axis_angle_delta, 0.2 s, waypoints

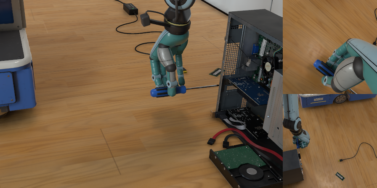R 440 606 94, 45 4 -89, -89 -8 -45, 19, tips 18 38 148, 25 75 149, 5 74 149, -15 71 145, -33 71 130. Camera 1283 236 573, -83 29 -47, 32 95 3

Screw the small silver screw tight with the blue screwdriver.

position: -0.1 0.2 0.1; rotation: -0.02 -1.00 0.00 12.1; gripper: 0.3; thumb: -0.1 1.3 -0.4; index: 0.0 -0.7 -0.2; middle: 0.0 -0.5 -0.2; ring: 0.0 -0.2 -0.1; little: 0.0 0.1 0.0
